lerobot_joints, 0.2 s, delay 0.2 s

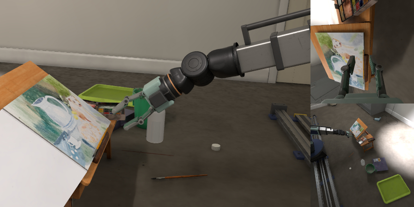R joints 15 69 62 62 34 -22 -132, 758 -141 267, 79 1 -61, -61 -1 -79, 40. Torso joints 122. Base. Camera 645 830 614, 3 -95 -30, -100 -6 7
{"j1.pos": 15.1, "j2.pos": 69.5, "j3.pos": 62.3, "j4.pos": 62.3, "j5.pos": 34.3, "j6.pos": -22.0, "j7.pos": -132.2, "grip.pos": 42, "t1.pos": 121.9, "forward.pos": 0.0, "left.pos": 0.0, "turn_left.pos": 0.0}

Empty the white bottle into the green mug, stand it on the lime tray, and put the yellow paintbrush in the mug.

{"j1.pos": 15.1, "j2.pos": 69.1, "j3.pos": 67.6, "j4.pos": 67.6, "j5.pos": 35.0, "j6.pos": -21.6, "j7.pos": -132.8, "grip.pos": 25, "t1.pos": 121.9, "forward.pos": 0.0, "left.pos": 0.0, "turn_left.pos": 0.0}
